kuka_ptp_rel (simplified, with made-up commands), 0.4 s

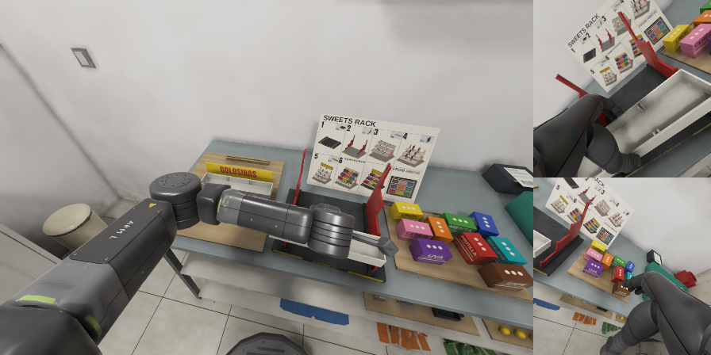R joints 104 138 -70 139 94 -80 19, 166 -479 291, 0 0 -100, 95 -30 0, 96, tips 15 -12 123, 21 106 124, 4 106 125, -13 107 122, -28 104 102. L joints 75 2 -90 107 33 -93 87, 384 -128 131, 7 0 -100, -97 25 -7, 65, tips 18 -4 124, 21 -85 126, 3 -84 125, -10 -40 66, -21 -39 60. Torso joints 316. Base. Camera 85 4 613, 73 7 -68, 9 -100 0

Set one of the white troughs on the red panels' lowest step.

R: PTP_REL {A1 -0.03, A2 -0.08, A3 0.54, A4 0.04, A5 0.33, A6 -0.28, A7 0.14}
L: PTP_REL {A1 -1.58, A2 -2.90, A3 -1.82, A4 -7.53, A5 -1.84, A6 5.30, A7 -1.41}
L: GRIP(50.0)
SET_torso({t1 -1.5})
